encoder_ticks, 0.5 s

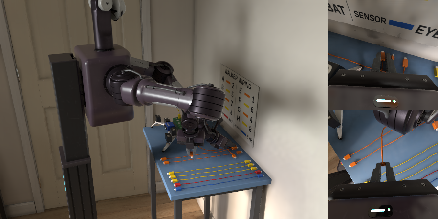R joints 96 59 -123 131 -44 -18 94, 371 -132 80, 20 31 -93, 83 -55 0, 12. L joints 76 -7 -123 61 -39 -55 -20, 632 -50 20, 84 8 -53, 10 -100 0, 12. Torso joints 748. Base. Camera -182 -1215 789, 34 86 -38, 93 -37 -2
3145,2721,650,3534,1550,1846,3123,12,2909,1970,646,2746,1607,1425,1820,12,748,0,0,2048

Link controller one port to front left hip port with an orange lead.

3146,2721,650,3535,1549,1845,3125,0,2968,2096,809,2932,1399,1444,1870,0,748,0,0,2048
